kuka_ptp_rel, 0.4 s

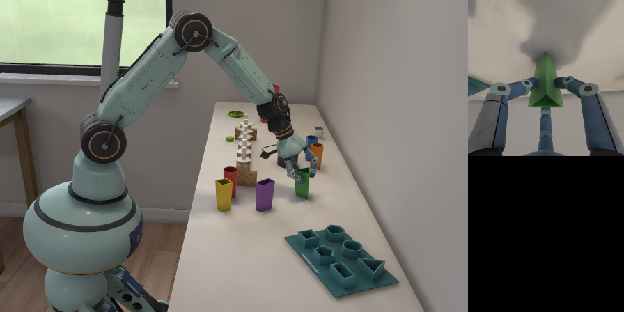R joints -21 27 103 -44 23 7, 558 160 75, 46 -6 -88, 57 79 24, 29, tips 0 -23 146, 19 11 146, -19 11 145. Torso joints 252. Base. Camera 347 -1156 673, -1 93 -38, 100 3 3

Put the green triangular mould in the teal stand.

PTP_REL {A1 0.92, A2 -1.38, A3 -0.12, A4 3.00, A5 0.70, A6 -3.68}
GRIP(13.8)
